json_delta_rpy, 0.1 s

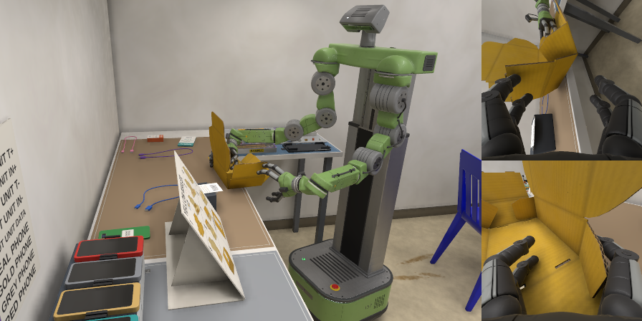R 570 -283 829, 66 71 -25, 73 -68 1, 83, tips 18 -49 147, 18 49 147, -18 50 147, -18 -49 146. L 527 54 854, 26 -92 -30, -29 22 -93, 113, tips 19 59 147, 18 -71 143, -18 -58 147, -18 58 147. Base. Camera 1273 1190 1464, -45 -82 -35, -88 47 3

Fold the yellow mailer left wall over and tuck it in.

{"left": {"position": {"x": -4.1, "y": -4.3, "z": 2.2}, "rotation": {"roll": -1.8, "pitch": 3.7, "yaw": 1.0}, "grip": 1.00, "thumb": {"thumb_x": 0.0, "thumb_y": 0.3, "thumb_z": 1.0}, "index": {"index_x": 0.0, "index_y": 0.5, "index_z": 0.9}}}
